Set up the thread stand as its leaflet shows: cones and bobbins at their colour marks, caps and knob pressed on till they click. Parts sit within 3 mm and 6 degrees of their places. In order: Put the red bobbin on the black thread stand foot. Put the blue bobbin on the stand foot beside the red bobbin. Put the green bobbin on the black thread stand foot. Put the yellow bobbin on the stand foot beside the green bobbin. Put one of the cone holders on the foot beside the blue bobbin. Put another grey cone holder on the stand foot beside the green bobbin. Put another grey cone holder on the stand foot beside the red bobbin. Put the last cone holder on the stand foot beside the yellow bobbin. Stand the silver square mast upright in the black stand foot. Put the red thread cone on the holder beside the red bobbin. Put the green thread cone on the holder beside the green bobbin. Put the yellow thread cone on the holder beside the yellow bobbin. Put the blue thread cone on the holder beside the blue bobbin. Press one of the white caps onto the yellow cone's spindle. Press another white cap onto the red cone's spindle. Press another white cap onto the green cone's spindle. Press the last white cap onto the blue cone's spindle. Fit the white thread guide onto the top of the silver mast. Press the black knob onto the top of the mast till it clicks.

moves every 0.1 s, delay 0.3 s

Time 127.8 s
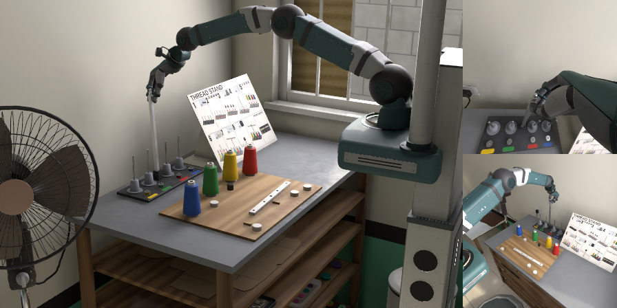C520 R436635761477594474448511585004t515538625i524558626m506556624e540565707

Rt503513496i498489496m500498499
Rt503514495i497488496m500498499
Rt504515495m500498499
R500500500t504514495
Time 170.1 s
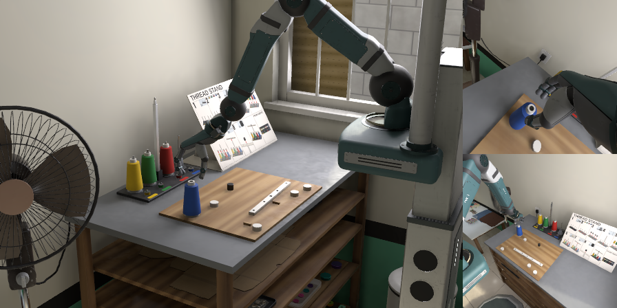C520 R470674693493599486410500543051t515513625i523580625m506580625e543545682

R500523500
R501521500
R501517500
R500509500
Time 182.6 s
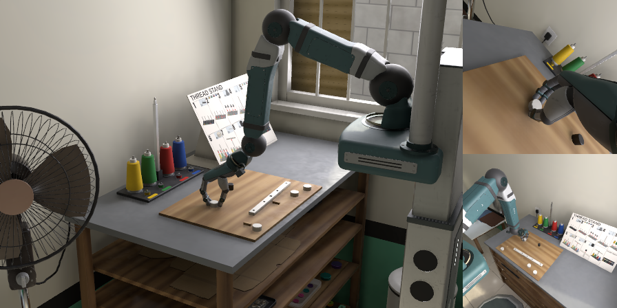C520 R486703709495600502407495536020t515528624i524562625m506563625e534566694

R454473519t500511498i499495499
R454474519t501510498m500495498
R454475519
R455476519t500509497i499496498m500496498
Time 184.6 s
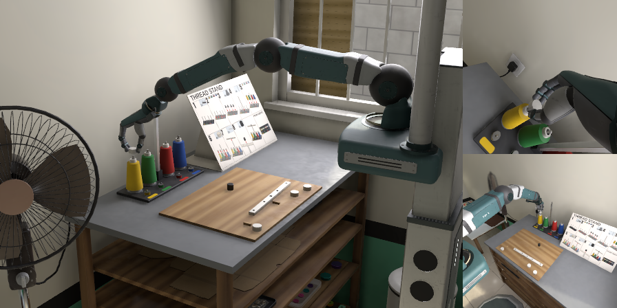C520 R421669736495600502407495537021t514527625i524562625m506563625e528586697

R500504501t502524492i498489496m500489495
R500508501t504536485i497483493m499483492
R500510501t504538483i497482492m499482491
R499510500i497481492
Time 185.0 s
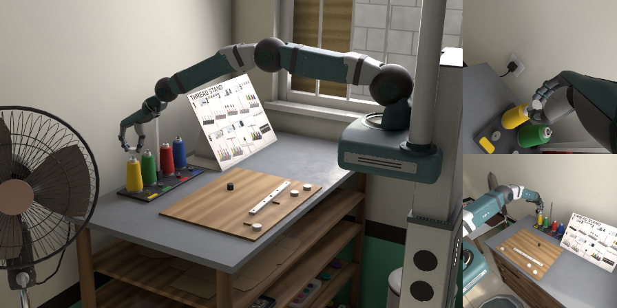C520 R421669736495600502407495537021t515527625i524562625m506563625e528586697

R500509500m500482491
R500510500
R500512500
R500510500
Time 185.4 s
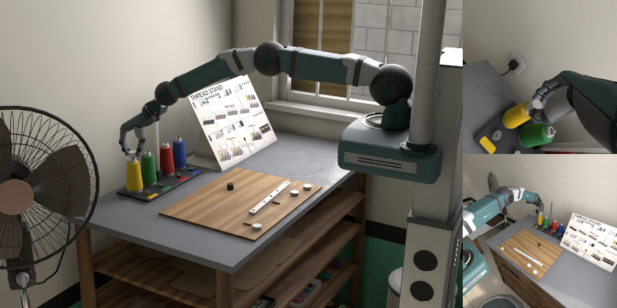C520 R420673736495600502407495537018t514529624i524562625m505563625e528590697

R500510500
hold
hold
R499505500
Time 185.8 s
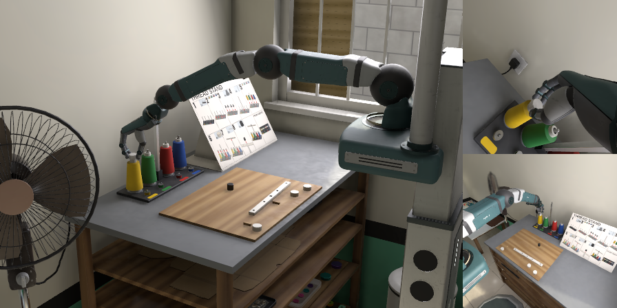C520 R421675736495600502407494537017t514529624i524561625m504562624e527592698

R499502500
R499499500
R500496500
R500496500
Rt505534486m501485493
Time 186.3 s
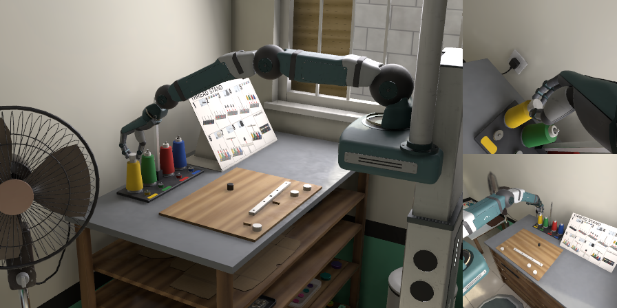C520 R421675736495600502407495537017t514529624i524561625m504561624e527592698

Rt506535485m501484493
Rt506537484i496480492m501483492
Rt504529489i497485494m501487494
Rt501510497i499495498m500495498
Rt499499500i500501500m499501500
Rt499497500i500503500m499503500
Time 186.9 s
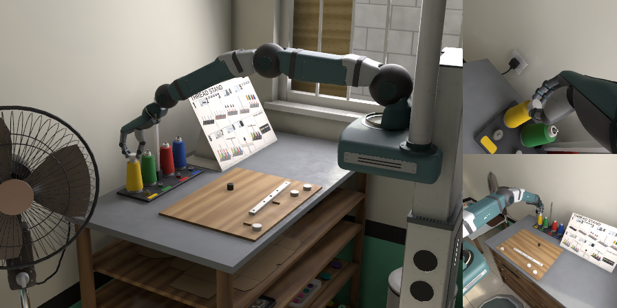C520 R421674736495600502407495537018t515528624i525562625m505562625e528590698

Rt500496500i500505500m500505500
Rt500494500i499508500m501509500
Rt501496500m502506500
Rt501499500
hold
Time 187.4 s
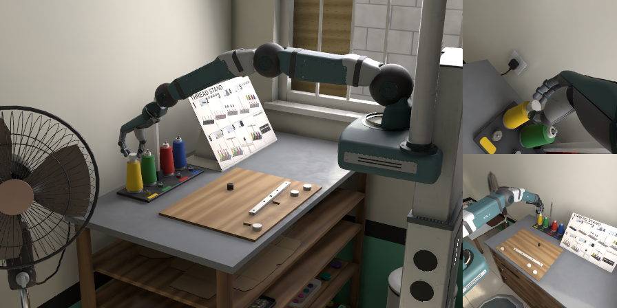C520 R420674736495600502407494537027t514524624i525566625m504567625e528590697

hold
R503491500t500501500
R508481499499501500500
R525480498499502500500
R543488497499503500500
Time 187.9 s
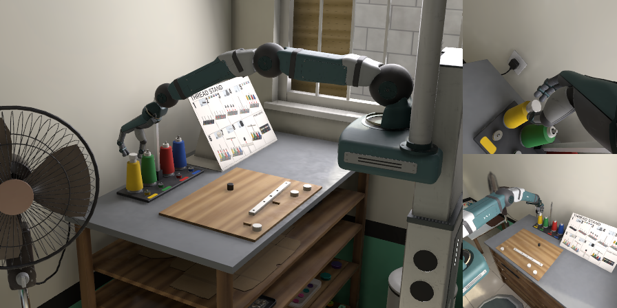C520 R421674736495600502407495537034t515522624i524571625m506571625e528590697

R553498496499504499500
R555508496499504499500
R554515496499504499500
R554518496498504499500
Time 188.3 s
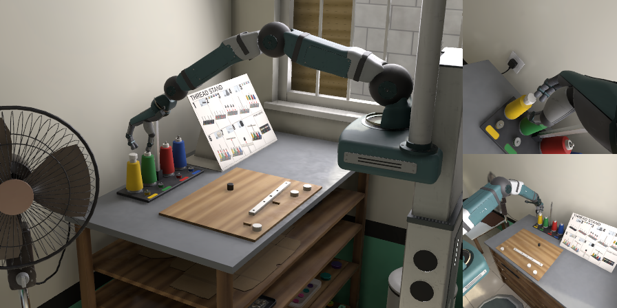C520 R431667735494600501408494539034t515522624i524571625m506571625e532572697

R554518496498504498500
R554518497498505498500
R553519497499505499500
R553519497499505499500
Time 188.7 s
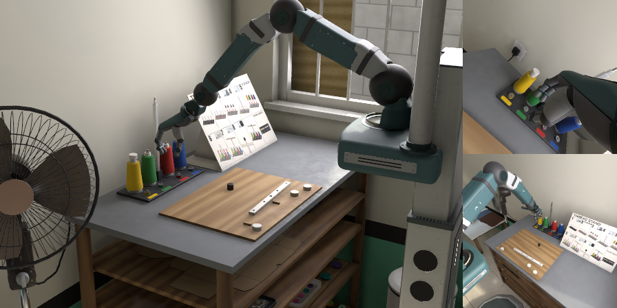C520 R454672733495600500411495545034t515522624i524571625m506571625e539558697

R553519497499505499500
R554519497499506499500
R554518497498506499500
R553518497498506499500
